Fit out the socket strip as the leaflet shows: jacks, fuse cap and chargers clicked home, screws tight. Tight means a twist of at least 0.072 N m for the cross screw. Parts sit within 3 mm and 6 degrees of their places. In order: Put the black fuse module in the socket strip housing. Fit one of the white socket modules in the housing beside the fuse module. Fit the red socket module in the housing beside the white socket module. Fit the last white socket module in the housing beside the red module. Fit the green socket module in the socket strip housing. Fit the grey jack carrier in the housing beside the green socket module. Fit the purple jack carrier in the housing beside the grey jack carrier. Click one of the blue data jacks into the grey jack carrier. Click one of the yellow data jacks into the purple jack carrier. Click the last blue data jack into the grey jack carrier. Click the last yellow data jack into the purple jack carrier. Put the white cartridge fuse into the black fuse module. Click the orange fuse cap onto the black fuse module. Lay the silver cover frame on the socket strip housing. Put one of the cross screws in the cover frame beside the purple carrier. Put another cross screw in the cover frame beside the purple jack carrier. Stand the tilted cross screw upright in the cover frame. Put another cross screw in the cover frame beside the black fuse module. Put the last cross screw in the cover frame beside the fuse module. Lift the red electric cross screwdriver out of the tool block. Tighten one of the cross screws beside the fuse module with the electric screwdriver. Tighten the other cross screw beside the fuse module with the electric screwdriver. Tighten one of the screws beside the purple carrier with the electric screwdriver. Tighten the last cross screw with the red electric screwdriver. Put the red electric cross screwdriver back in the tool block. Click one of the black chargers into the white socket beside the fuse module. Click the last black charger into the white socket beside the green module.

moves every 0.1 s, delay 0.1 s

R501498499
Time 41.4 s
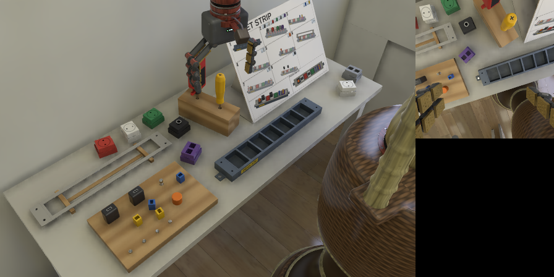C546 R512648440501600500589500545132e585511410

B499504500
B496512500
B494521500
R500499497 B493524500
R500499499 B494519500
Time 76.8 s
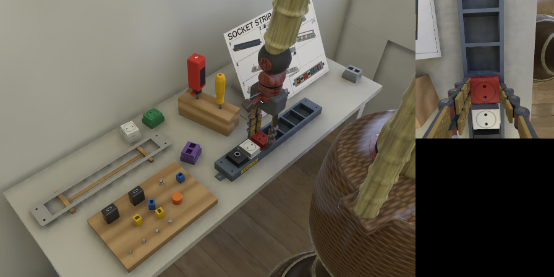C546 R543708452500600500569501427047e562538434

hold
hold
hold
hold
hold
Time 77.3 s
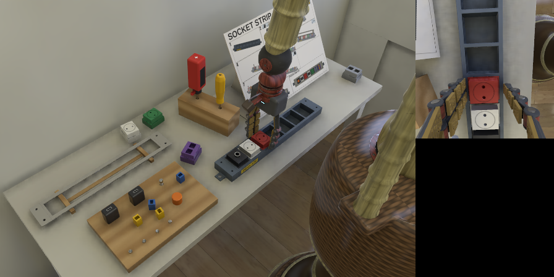C546 R543709452500600500569500427066e562538435

hold
R500490500
R499479500
R489471499
R476470498499501500500
R461476499499502499500
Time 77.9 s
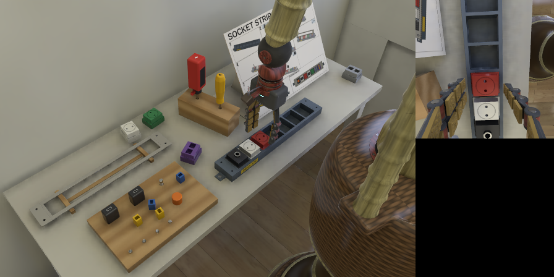C546 R541702452499600500569501427066e565533431

R451484499
R448492498500502500500
R448496498500502501500
R449498499499502501500
R448498501499502501500
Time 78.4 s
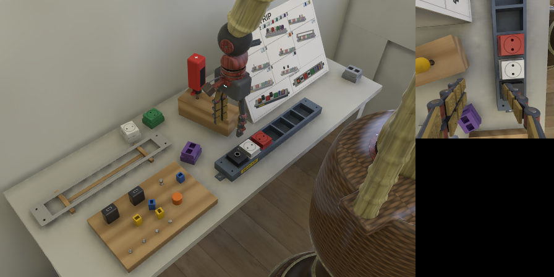C546 R513694451501600500566500425066e553534424

R448498503500502501500
R448498504500503501500
R449498506
R450498507500502501500
R449498510500502501500
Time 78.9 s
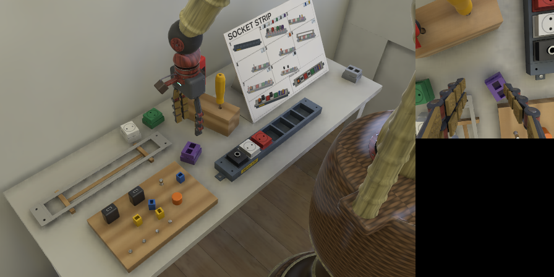C546 R484694453501600500562499422066e540544424

R449498511500502502500
R450499512500502502500
R451500513500502501500
R453502513500502501500
R455506512501502501500
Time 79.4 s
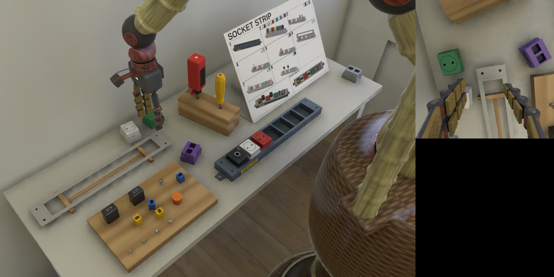C546 R456695460501600499559498419066e527559427

R465510509501502501500
R478512505
R491508503
R499502501
hold
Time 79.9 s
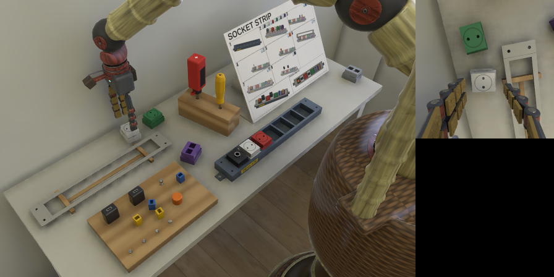C546 R442700463502600499557498418066e520570429

hold
R502507501500501501500
R502516501
R503520501
R501516500501500501500
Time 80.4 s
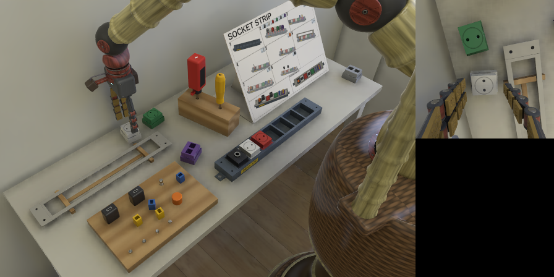C546 R443705464500600499557499418066e519574430

R502509499
hold
hold
hold
R501498500500500500472
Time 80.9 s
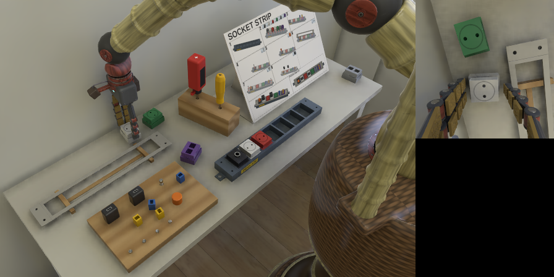C546 R443709464500600500557500418066e519575430

hold
hold
hold
hold
hold
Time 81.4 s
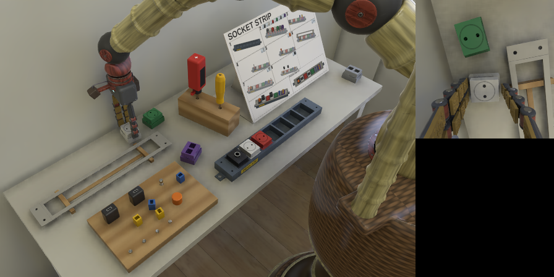C546 R443709464500600500557500418050e519575430

hold
hold
R502496499
R503486499
R505473499
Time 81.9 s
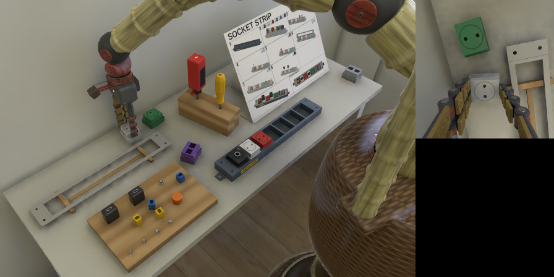C546 R443709464500600500557500418047e519575430

R515462497
R528458493500499500500
R541463490500498500500
R549472489499498499500
R553483488499498498500
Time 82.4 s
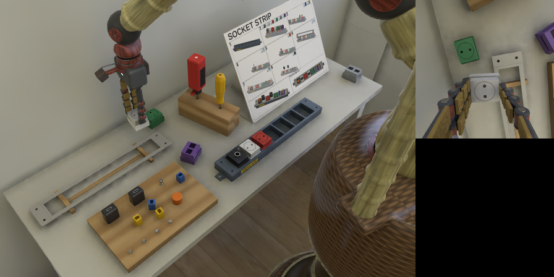C546 R453692462498600501558502418047e529555427

R554490488499498499500
R555495487500498499500
R556497487500498499500
R556497487500497499500
R557498489
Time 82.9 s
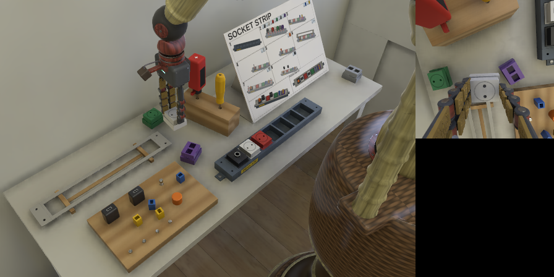C546 R482687455498600500561501421047e545538423

R557498491499498498500
R557499492499498498500
R556499495500498499500
R557499498500498499500
R557498503500497499500
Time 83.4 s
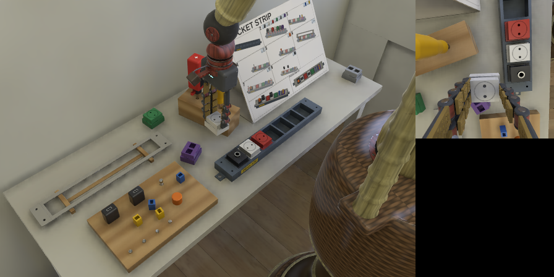C546 R515687451499600500564501423047e563527422

R557499507
R555500513500498499500
R552504518501498499500
R546515519501498499500
R539525515
